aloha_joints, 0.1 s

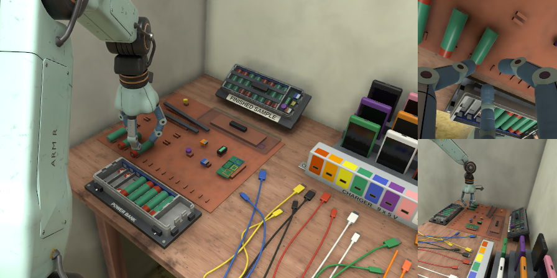R joints 13 19 100 1 50 123, 454 -115 53, -2 -2 -100, -73 -69 3, 32, tips 0 -24 146, 21 11 147, -20 12 146. Torso joints 150. Camera -254 -161 608, 78 -12 -62, -13 -99 4
[0.231, 0.328, 1.751, 0.023, 0.881, 2.142, 0.22, 0.000, -0.024, 0.146, 0.021, 0.011, 0.147, -0.020, 0.012, 0.146, 0.150]

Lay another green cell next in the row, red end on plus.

[0.240, 0.351, 1.714, 0.053, 0.881, 2.118, 0.22, 0.000, -0.025, 0.147, 0.021, 0.012, 0.147, -0.020, 0.012, 0.146, 0.150]
